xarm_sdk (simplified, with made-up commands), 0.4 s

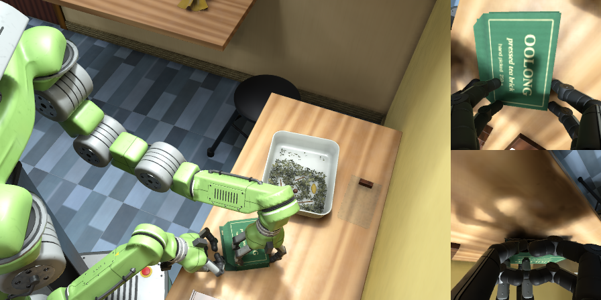R 423 -74 810, 63 16 -76, -24 97 0, 0, tips 0 -4 149, 18 11 108, -18 11 108, -18 -11 108. L 520 -77 821, -15 -1 -99, 99 7 -15, 71, tips 18 43 147, 18 -44 147, -18 -43 147, -18 43 147. Base. Camera 409 -546 1907, 4 60 -80, 100 -8 0
right.set_servo_cartesian([422.9, -74.3, 809.6, 179.8, 40.8, -166.0])
right.set_gripper_position(0)
right.move_thumb(0.0, -3.9, 148.7)
right.move_index(18.4, 10.9, 108.5)
right.move_middle(-18.4, 10.8, 108.2)
right.move_ring(-18.4, -10.8, 108.2)
left.set_servo_cartesian([520.1, -77.3, 821.1, -171.6, 0.1, 94.3])
left.set_gripper_position(476)
left.move_thumb(18.4, 42.7, 146.7)
left.move_index(18.4, -43.9, 146.6)
left.move_middle(-18.4, -43.0, 146.5)
left.move_ring(-18.4, 42.7, 146.5)
base.move(0.0, 0.0, 0.0)

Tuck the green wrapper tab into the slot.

right.set_servo_cartesian([437.4, -73.6, 824.1, 179.8, 40.8, -166.5])
right.move_thumb(0.0, -0.3, 147.2)
right.move_index(18.4, 11.6, 108.4)
right.move_middle(-18.4, 10.9, 108.1)
right.move_ring(-18.4, -10.9, 108.1)
left.set_servo_cartesian([519.0, -76.8, 818.4, -171.7, 0.1, 94.4])
left.set_gripper_position(455)
left.move_thumb(18.4, 41.0, 146.7)
left.move_index(18.4, -42.5, 146.6)
left.move_middle(-18.4, -42.8, 146.7)
left.move_ring(-18.4, 42.1, 146.2)
base.move(-0.1, 0.1, 0.0)
